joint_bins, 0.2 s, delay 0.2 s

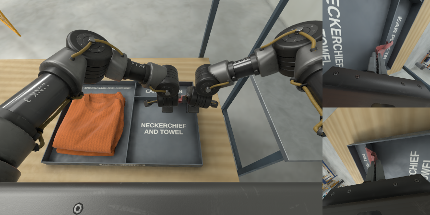R joints 84 15 -125 100 -49 -41 80, 555 -134 102, 50 2 -87, -87 1 -50, 3. L joints 81 -8 -120 80 -58 -34 87, 557 -32 101, 50 -4 -87, 87 -1 50, 3. Torso joints 864. Base. Head 0 58. Camera 119 -1 746, 53 0 -85, 0 -100 0

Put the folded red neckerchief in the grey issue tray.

118 130 133 129 125 118 126 1 123 127 124 130 129 122 132 10 129 128 128 128 128 128
